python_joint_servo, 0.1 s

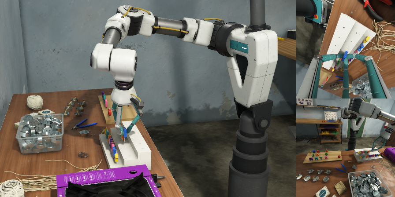R joints 110 11 -110 80 -79 96 -108, 536 -19 108, -7 -34 -94, 99 -13 -2, 4, tips 0 -14 199, 5 3 198, -4 3 199. Torso joints 254. Base. Camera 894 1190 647, -33 -89 -31, -94 35 0
arm.servo_j([1.925, 0.193, -1.915, 1.390, -1.378, 1.668, -1.881])
arm.gripper.move(0.004)
arm.move_thumb(0.000, -0.014, 0.199)
arm.move_index(0.005, 0.003, 0.198)
arm.move_middle(-0.004, 0.003, 0.199)
torso.move(0.254)
base.move(0.000, 0.000, 0.000)

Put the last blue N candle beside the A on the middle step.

arm.servo_j([1.917, 0.194, -1.920, 1.396, -1.389, 1.658, -1.893])
arm.gripper.move(0.001)
arm.move_thumb(0.000, -0.004, 0.195)
arm.move_index(-0.006, -0.004, 0.193)
arm.move_middle(0.007, -0.004, 0.193)
